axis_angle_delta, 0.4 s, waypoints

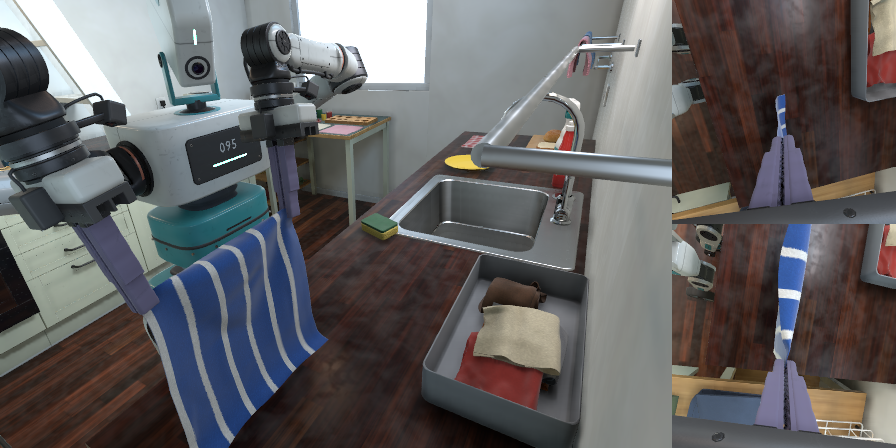R 420 -393 1181, 16 14 -98, 99 4 17, 3. L 409 -113 1179, 17 -15 -97, 99 4 16, 2. Base. Camera 823 -566 1444, -52 73 -44, 83 55 -6

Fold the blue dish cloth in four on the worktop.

right position: 0.2 4.7 4.1; rotation: 0.00 -0.95 0.31 0.2; gripper: 0.4
left position: 0.4 4.6 4.0; rotation: 0.16 -0.99 -0.05 0.1; gripper: 0.3
base: 0.0 0.0 0.0
